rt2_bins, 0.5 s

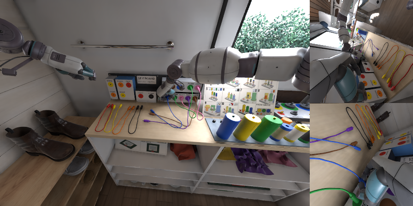R 882 -96 48, 41 -38 -83, 8 92 -38, 0, tips 27 44 133, 27 72 135, 8 56 79. L 756 335 253, 65 -6 -76, 8 100 0, 13, tips 24 -34 133, 26 -82 135, 9 -54 93. Base. Head 0 35. Camera 263 0 454, 81 0 -58, 0 -100 0

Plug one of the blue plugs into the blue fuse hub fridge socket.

0 128 128 127 128 128 128 245 128 119 131 127 138 132 128 128 128 128 128 128 128 128 128 226 128 128 128 128 128 128 128 128 128 128 128 128 128 128
